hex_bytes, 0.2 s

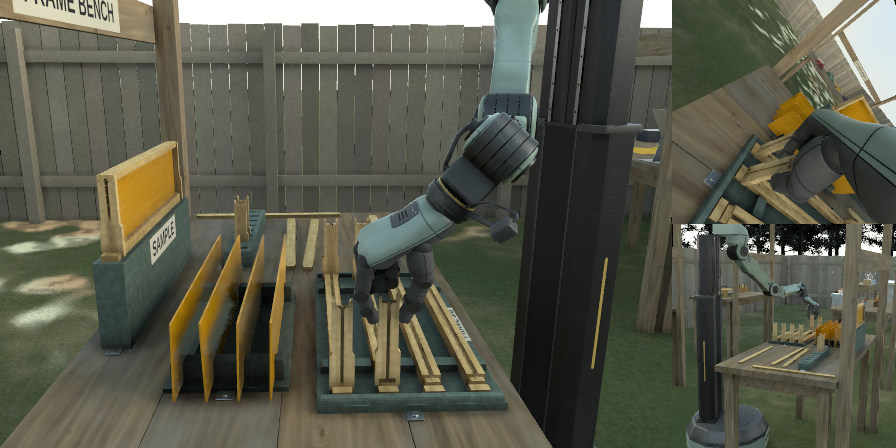R 72 318 736, -1 97 25, -100 -1 -2, 11, tips 19 35 149, 21 76 150, 9 54 76, -13 52 68. Base. Camera 440, 0 26 97, 100 0 0

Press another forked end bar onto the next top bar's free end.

802804808800800800FFF800800800800800800800800800800800800800800800
